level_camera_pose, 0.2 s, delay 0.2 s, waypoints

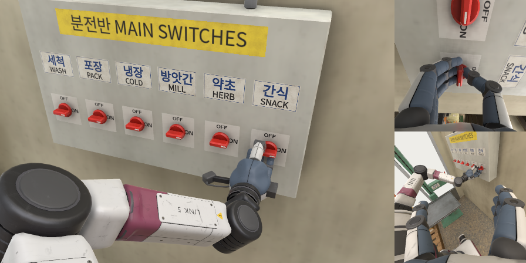R 390 217 142, -67 29 68, 74 24 63, 126, tips 0 -75 145, 23 74 147, 0 74 147, -23 74 147. L 144 426 630, 35 -1 94, 0 -100 -1, 7, tips 0 12 144, 23 -5 143, 0 -12 146, -23 -12 146. Camera 1656, 0 51 86, 100 0 0
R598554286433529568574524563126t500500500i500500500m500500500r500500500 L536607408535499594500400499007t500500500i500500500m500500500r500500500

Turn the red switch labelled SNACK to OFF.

L537609407535500594441422522000t500475485i500506498m500515494r500515494
